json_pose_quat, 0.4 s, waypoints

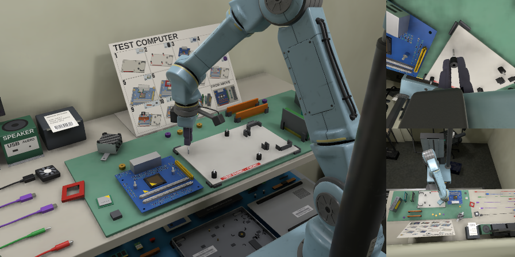R 509 96 68, 1 0 -100, 69 -73 0, 12. Base. Camera -257 564 625, 73 -46 -50, -55 -84 -2
{"arm": {"position": [0.509, 0.096, 0.068], "rotation": [0.000, -0.929, -0.369, -0.003], "gripper": 0.012}, "base": [0.000, 0.000, 0.000]}

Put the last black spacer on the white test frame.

{"arm": {"position": [0.509, 0.096, 0.064], "rotation": [0.000, -0.929, -0.369, -0.002], "gripper": 0.007}}
